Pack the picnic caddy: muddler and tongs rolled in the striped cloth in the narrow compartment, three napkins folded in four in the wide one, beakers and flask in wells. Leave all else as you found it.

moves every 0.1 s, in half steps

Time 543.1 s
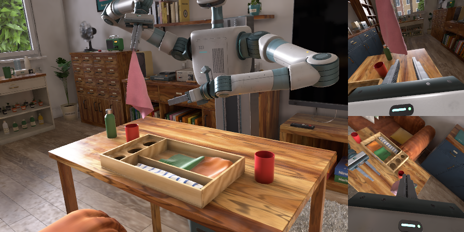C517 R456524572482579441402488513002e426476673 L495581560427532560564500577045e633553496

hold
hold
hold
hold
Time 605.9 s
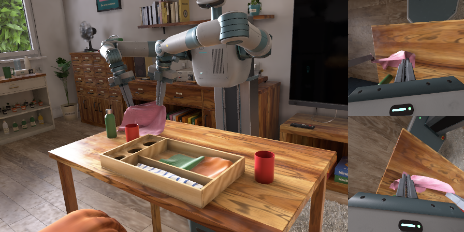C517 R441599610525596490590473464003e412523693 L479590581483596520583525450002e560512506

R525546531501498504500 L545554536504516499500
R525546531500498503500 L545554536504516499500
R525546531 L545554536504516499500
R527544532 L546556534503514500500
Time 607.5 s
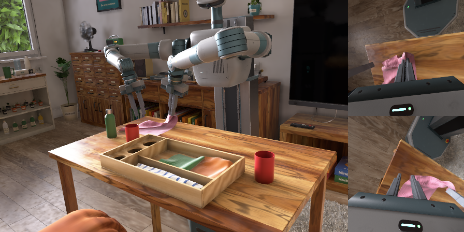C517 R450612621521597488591476467034e413530701 L492606595484595526577528443002e558524505

R523502487504498507500 L506504495509468495500
R527502486505498509500 L506502495509464495500
R528502487505498509500 L506502495511464494500
R527502486505498509500 L506502495511464494500
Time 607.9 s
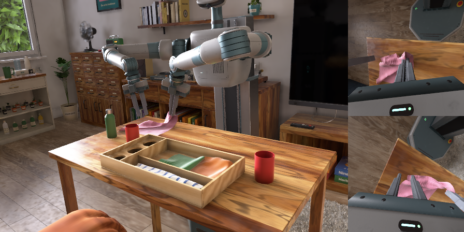C517 R453612619516598490593481467034e412529695 L492606595482594528587528461002e561526504

R529502484504498507500 L505504493511464494500
R527502486504500507500 L505504493511462494500
R527504486505500509500 L503504495512462493500
R527506486505500509500 L505502496512462493500e451498525
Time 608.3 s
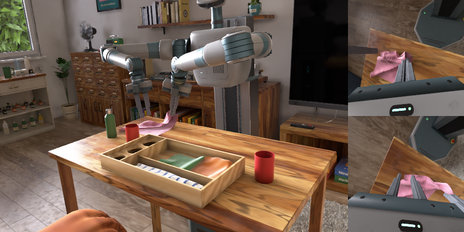C517 R457612617512599492594486467034e411529687 L493606594479593530595527482002e563528502

R529508484505498509500 L505502496512464493500
R527512483505498509500 L505502496511464491500
R527514483505500506500 L505504496511464491500
R527514483505500506500 L505502496511464491500
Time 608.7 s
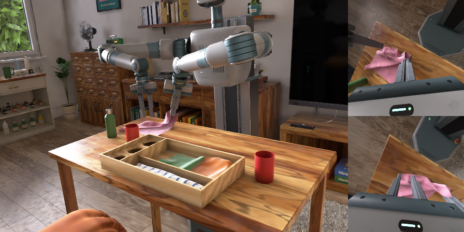C517 R461613615507600495594492468034e410528676 L493606594478592531597522504002e565529501

R527514483505500506500 L505502496512462490500
R527514483505500509500 L505502496512464490500
R526516484505500509500 L503504495512464490500
R523514484505500506500 L503504495509470492500
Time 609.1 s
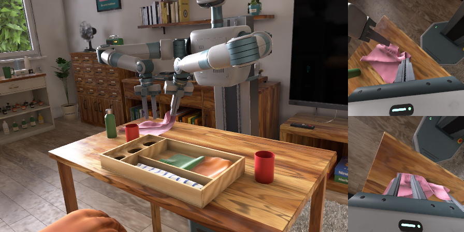C517 R465615612502600498594497467034e410530666 L493606594476591533596516525002e567531500

R518512488504500505500 L503504495508474494500
R515508490503500503500e497504549 L503502497506482495500
L503502497505488496500
R508502494501500502500
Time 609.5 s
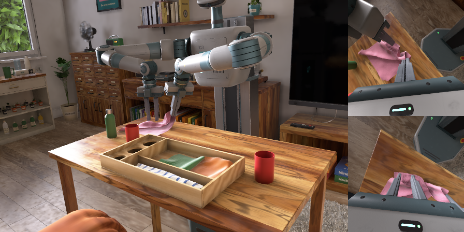C517 R467617611500600499595500467034e411530660 L494606593475591533592511537002e569533500

hold
hold
R504502499
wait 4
R506500498 L503506497
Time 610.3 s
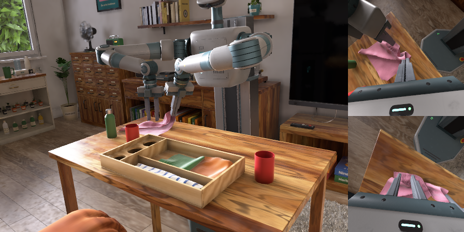C517 R467617611500600500595500467034e411530659 L494606593475591534592511538002e569533500

hold
hold
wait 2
R504504499
R504508499
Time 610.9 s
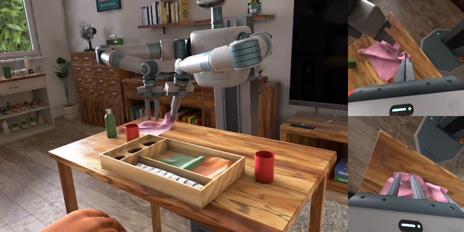C517 R467617611500600500595500467034e411530659 L494606593475591534592511538002e569533500

R503514500
R502520499
R502524499502500499500
R502526499
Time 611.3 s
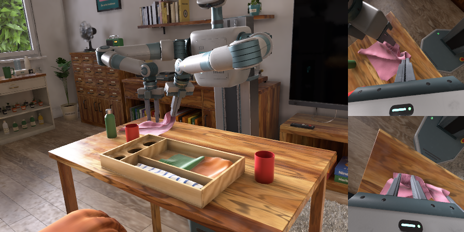C517 R467619611500600500595500467034e411531659 L494606593475591534592511538002e569533500

R502520499
R502516499
R503508497
hold
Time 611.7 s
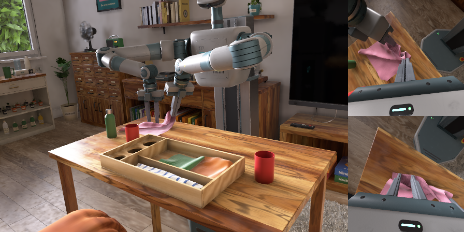C517 R467622611500600500595500467034e411533659 L494606593475591534592511538002e569533500

hold
hold
R503506497500500500497
hold
R504506499500500500497
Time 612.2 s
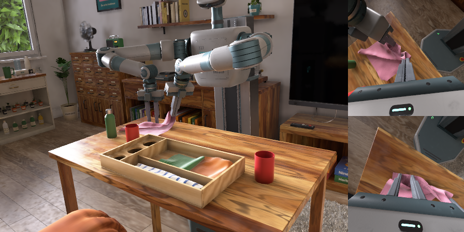C517 R467622611500600500595500467031e411533660 L494606593475591534592511538002e569533500

hold
R504506499500500500497
hold
R504506499502500499497
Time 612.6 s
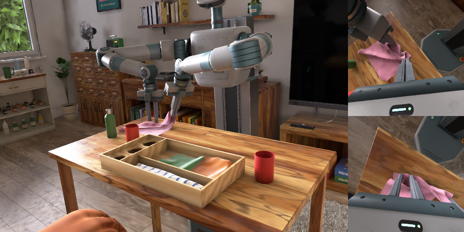C517 R467622611500600500595500467027e411533660 L494606593475591534592511538002e569533500

hold
R503506497502500499497
hold
R504506499500500500497
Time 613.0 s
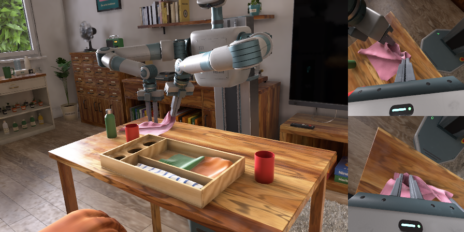C517 R467622611500600500595500467022e411533660 L494606593475591534592511538002e569533500

hold
R504506499500500500497
hold
R504506499501500502497
